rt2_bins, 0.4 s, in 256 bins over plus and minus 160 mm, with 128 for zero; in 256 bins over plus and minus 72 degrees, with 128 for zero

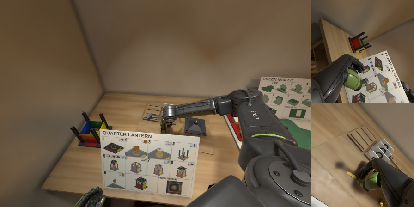R 456 -281 60, -24 12 -96, 86 -43 -27, 5, tips 15 37 124, 24 57 126, 6 57 125, -10 40 67, -21 39 60. L 272 99 151, 42 -90 8, -88 -39 26, 26, tips 15 -27 124, 21 -67 125, 4 -67 126, -12 -68 122, -27 -70 109. Base. Camera 95 -39 680, 67 -34 -66, -45 -89 0

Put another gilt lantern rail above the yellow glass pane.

0 127 128 118 128 128 127 242 128 128 128 128 128 128 128 128 128 128 128 128 128 128 128 128 128 128 128 128 128 187 128 128 128 128 128 128 128 128 128 128 128 128 128 128 128 128 128 128
